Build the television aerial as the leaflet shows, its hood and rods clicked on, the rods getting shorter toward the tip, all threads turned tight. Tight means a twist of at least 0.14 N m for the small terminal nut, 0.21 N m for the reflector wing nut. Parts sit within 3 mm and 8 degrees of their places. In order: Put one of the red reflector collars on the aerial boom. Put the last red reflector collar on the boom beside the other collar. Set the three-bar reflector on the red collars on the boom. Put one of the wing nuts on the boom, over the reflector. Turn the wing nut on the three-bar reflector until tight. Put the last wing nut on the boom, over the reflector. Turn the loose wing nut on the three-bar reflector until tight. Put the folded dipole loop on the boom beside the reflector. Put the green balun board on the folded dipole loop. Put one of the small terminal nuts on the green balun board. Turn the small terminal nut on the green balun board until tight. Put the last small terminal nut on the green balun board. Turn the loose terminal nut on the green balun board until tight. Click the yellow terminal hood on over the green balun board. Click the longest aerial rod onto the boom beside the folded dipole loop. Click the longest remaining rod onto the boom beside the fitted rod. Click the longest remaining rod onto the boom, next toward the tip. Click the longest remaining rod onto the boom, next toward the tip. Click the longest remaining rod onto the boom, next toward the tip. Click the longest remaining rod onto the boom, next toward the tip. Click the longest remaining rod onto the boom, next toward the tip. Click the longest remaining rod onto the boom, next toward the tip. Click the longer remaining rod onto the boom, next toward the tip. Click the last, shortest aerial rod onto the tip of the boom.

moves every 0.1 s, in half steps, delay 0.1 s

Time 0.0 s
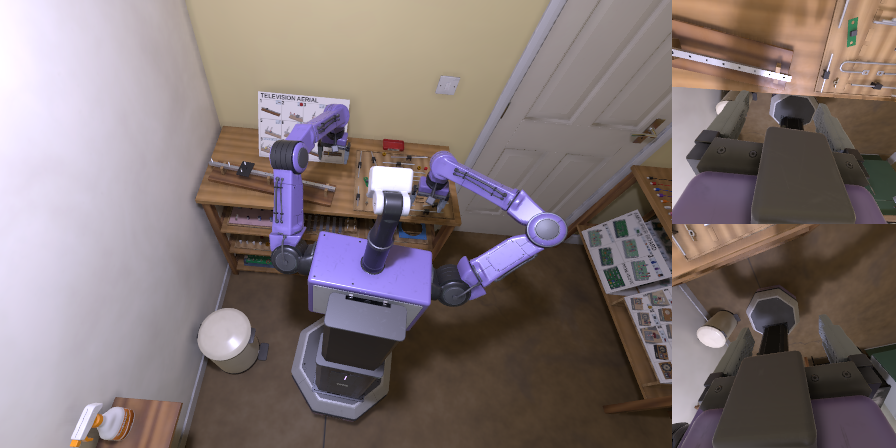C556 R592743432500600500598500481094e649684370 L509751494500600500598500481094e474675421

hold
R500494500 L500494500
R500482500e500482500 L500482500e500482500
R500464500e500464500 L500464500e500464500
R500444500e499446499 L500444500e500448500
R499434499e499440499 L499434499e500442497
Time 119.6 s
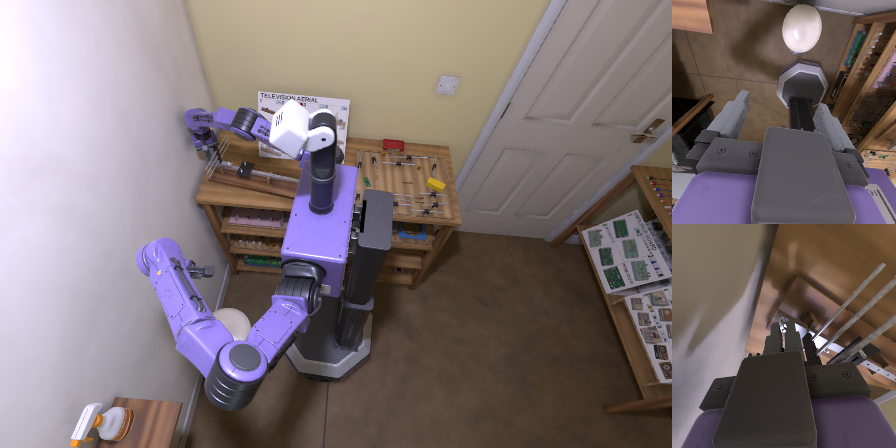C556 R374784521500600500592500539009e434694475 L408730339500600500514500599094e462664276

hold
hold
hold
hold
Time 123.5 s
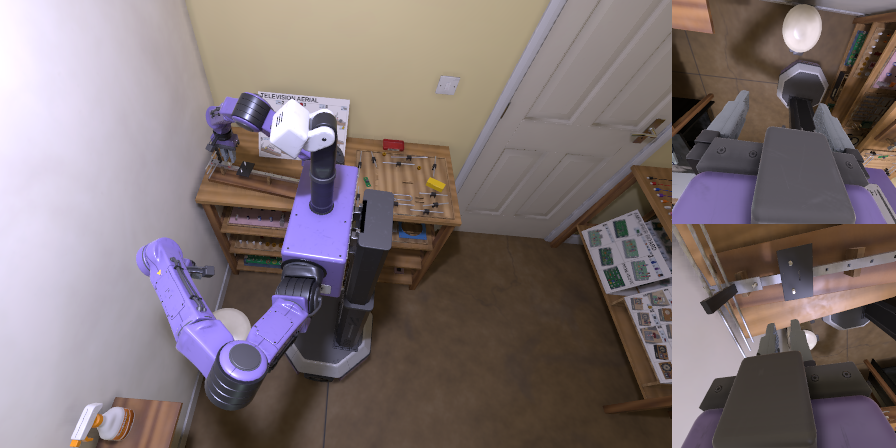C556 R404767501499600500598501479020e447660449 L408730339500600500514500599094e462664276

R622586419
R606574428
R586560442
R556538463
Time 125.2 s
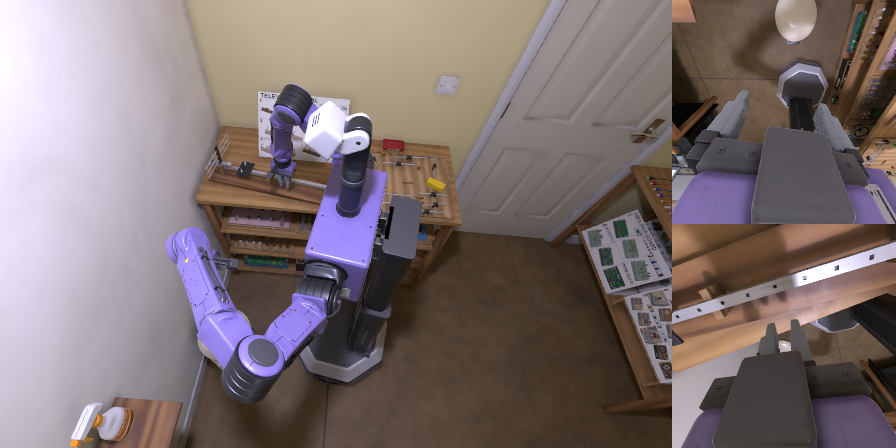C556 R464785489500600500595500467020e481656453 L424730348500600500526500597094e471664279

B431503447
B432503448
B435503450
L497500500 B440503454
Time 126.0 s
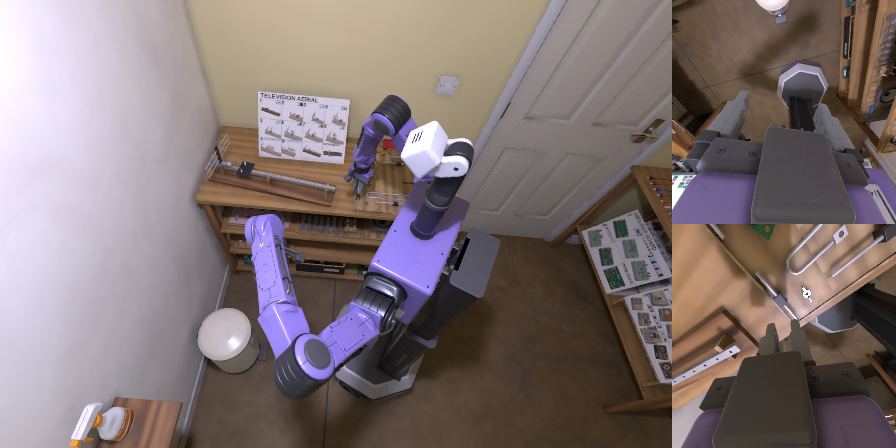C556 R544785483500600500582501442020e552656444 L467730359500600500551500586094e492663280

R493502501 L494502500
hold
hold
hold
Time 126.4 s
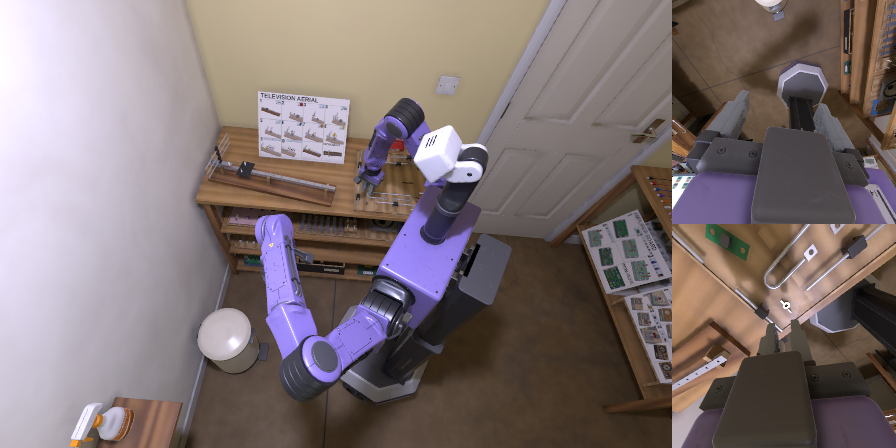C556 R548785482500600500581500441020e554656443 L469730359500600500553500585094e494664279

hold
R504500499500506500506
R504510499500534500500
R506522500500566500506
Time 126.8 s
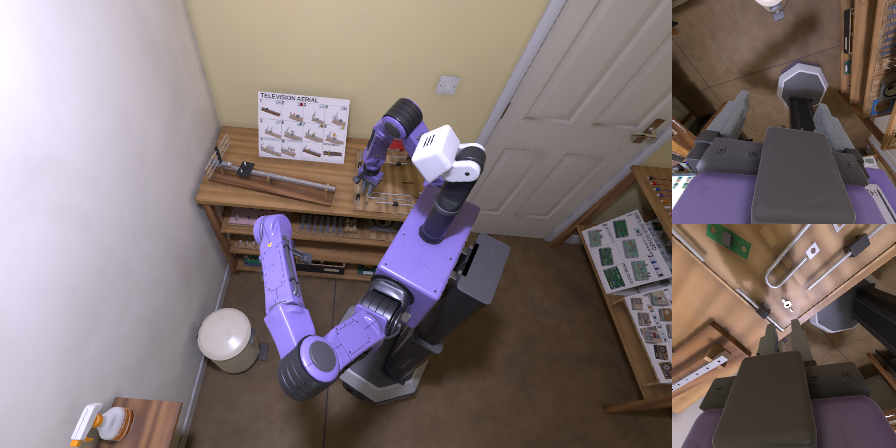C556 R548785482500600500580500440026e553656443 L469730359500600500553500585094e494664279

R508530500500592500500
R511532500500606500506
R513532499500610500500
R513532499500608500504
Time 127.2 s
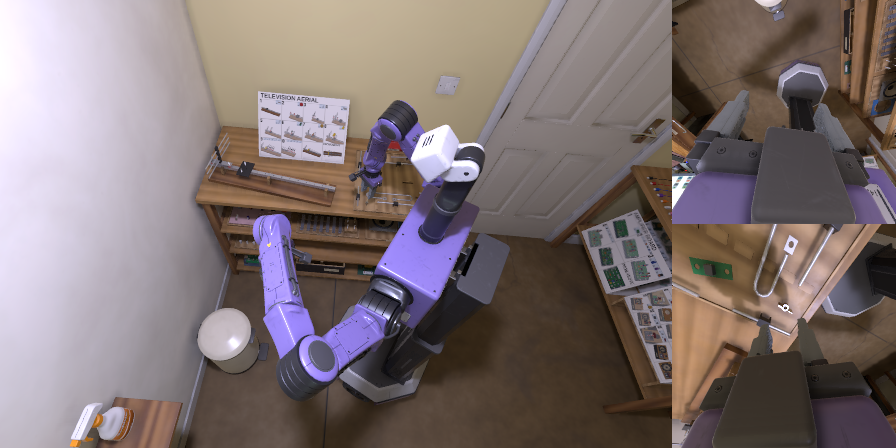C556 R549789482500600500550500414038e551659444 L469730359500600500553500585094e493664279

R510532499500594500500e481526512
R506530500500574500500e484524512
R504522499500548500500e490518510
R503514500500526500500e496510507
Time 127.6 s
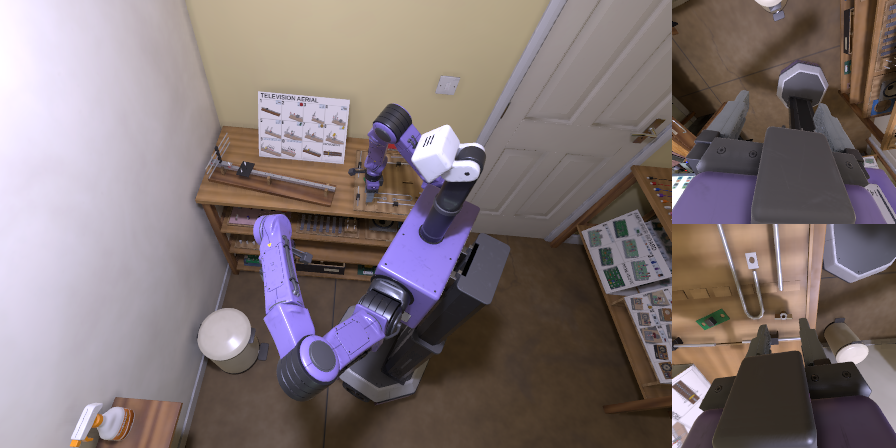C556 R551795482500600500495500400042e547664447 L469730359500600500553500585094e493664279

Re499504504
hold
hold
hold
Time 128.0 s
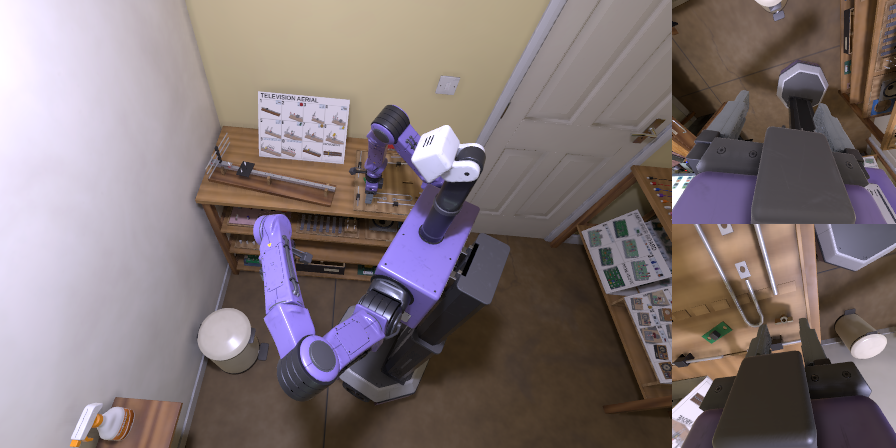C556 R551796482500600500487500401042e547664447 L469730359500600500553500585094e494664279

R499510501
R499522501501498501500
R499532501
R499536501 L500500500
R499530501
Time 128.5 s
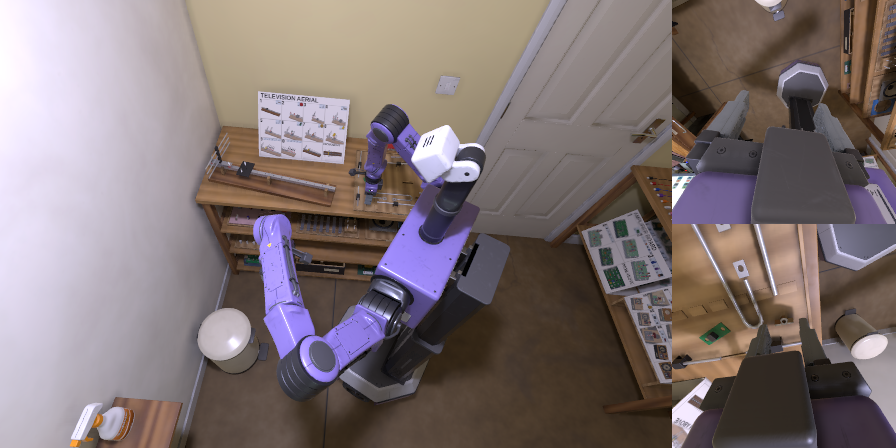C556 R551799482500600500488500401042e547667451 L469730359500600500553500585094e494664279

R499522499
R499514499
R500510500
hold
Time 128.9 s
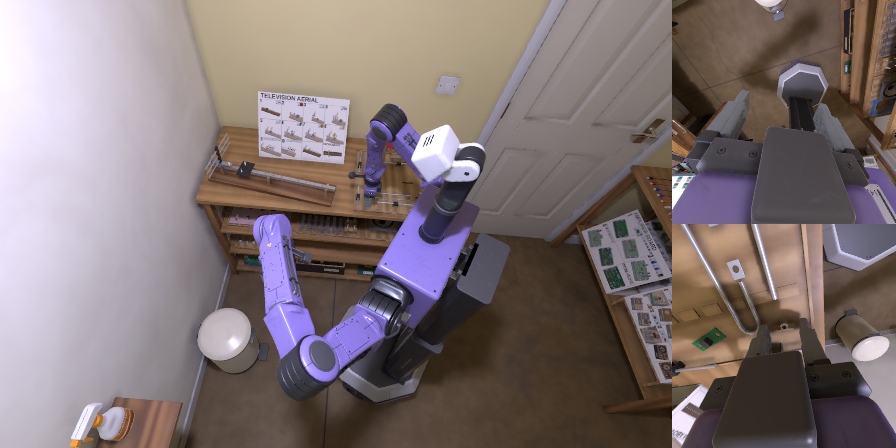C556 R551803482500600500488500401042e547668454 L469730359500600500553500585094e494664279

hold
hold
hold
R501500499500500500460
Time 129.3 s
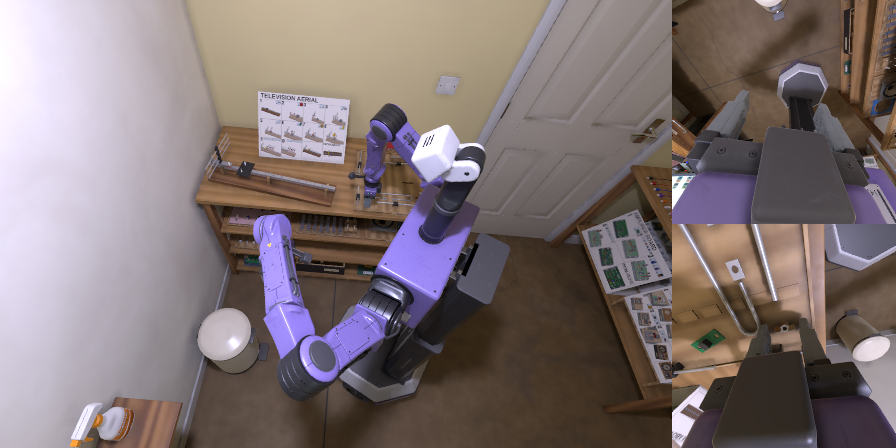C556 R551803482500600500488500401042e547669454 L469730359500600500553500585094e494664279

R501500499500500500460
R501500499500500500471
R500500500
hold
hold
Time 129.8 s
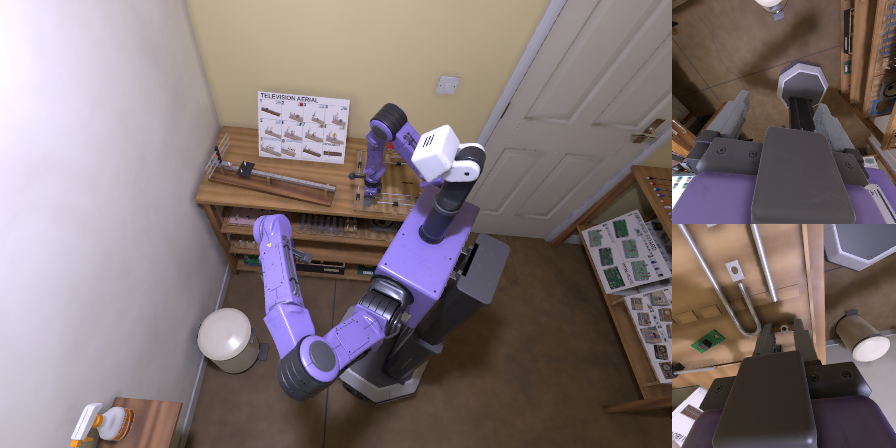C556 R551803482500600500488500401029e547669455 L469730359500600500553500585094e494664279

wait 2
R500476500
R500452500e497470453
R500420500e501452426
R501404499e513442418
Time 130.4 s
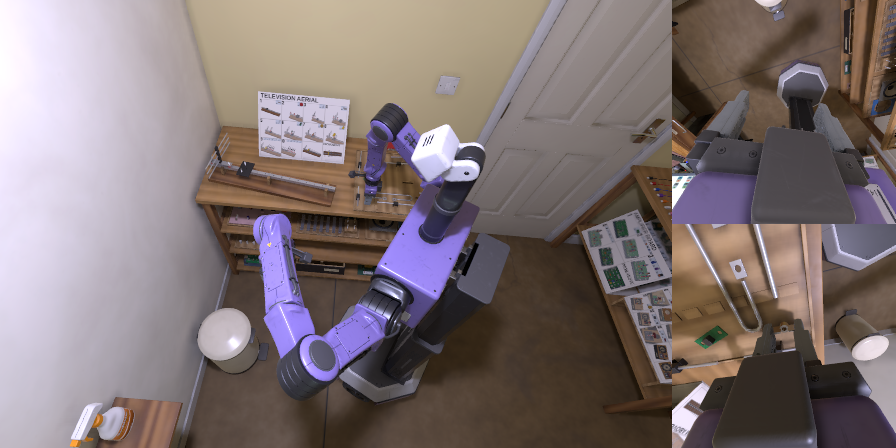C556 R551798482499600501488500401029e547665449 L469730359500600500553500585094e493664279

R501402499e525440425
R503414500e531446443
R503442500e525464465
hold
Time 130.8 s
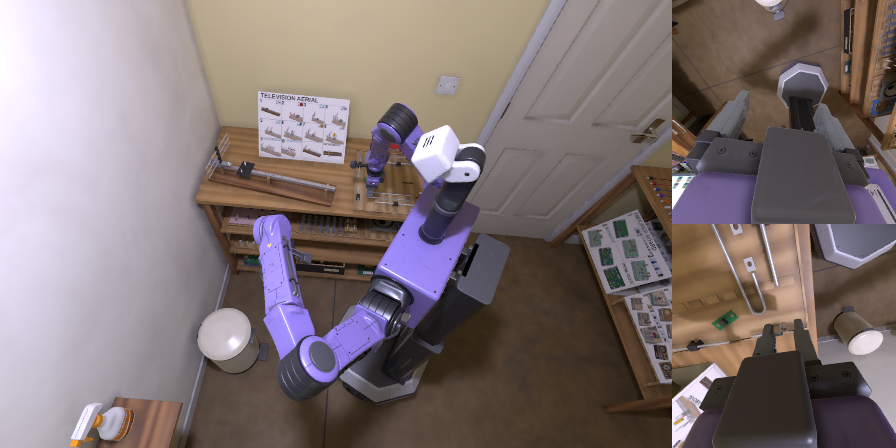C556 R551784482499600501488501401029e552656439 L469730358500600500553500585094e493664279

hold
hold
hold
hold
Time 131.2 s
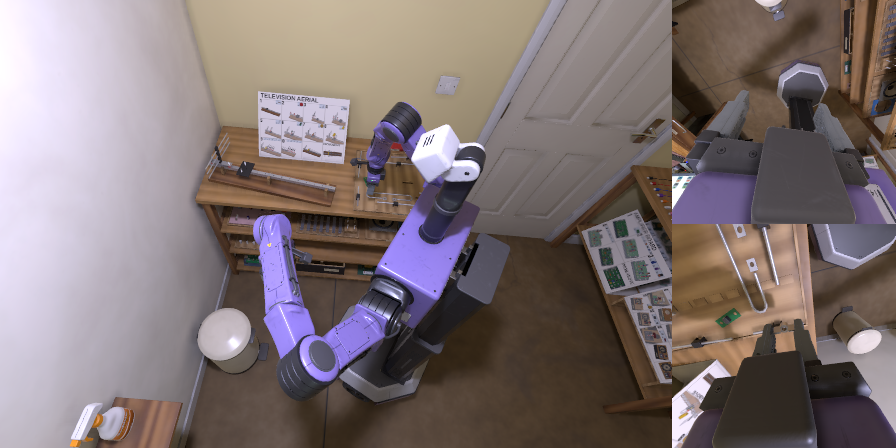C556 R551782482500600500488500401029e552655438 L469730359500600500553500585094e493664279

B500500501
B503500506
B508500516
B514500527
B520501535
